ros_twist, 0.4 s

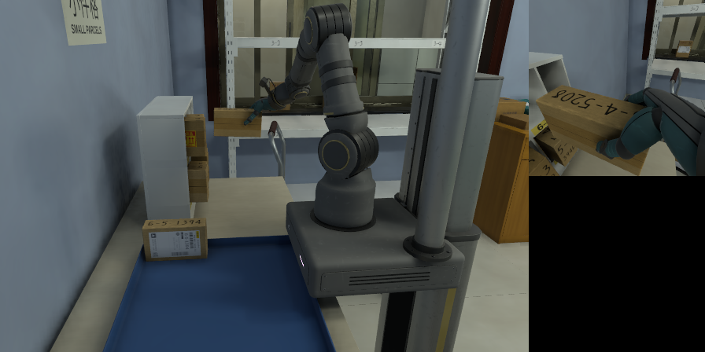R 250 -454 270, 71 1 -70, 1 -100 0, 40, tips 13 13 104, 18 65 105, 3 66 105. Base. Camera 330 767 527, -11 -93 -34, -99 11 1

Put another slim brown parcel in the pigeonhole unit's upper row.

twist: {linear: {x: 0.127, y: 0.001, z: -0.001}, angular: {x: 0.00, y: 0.00, z: 0.00}}
gripper: {position: 0.025}
thumb: {thumb_x: 0.000, thumb_y: 0.000, thumb_z: 0.000}
index: {index_x: 0.000, index_y: 0.000, index_z: 0.000}
middle: {middle_x: 0.000, middle_y: 0.000, middle_z: 0.000}
cmd_vel: {linear: {x: 0.000, y: 0.000}, angular: {z: 0.000}}
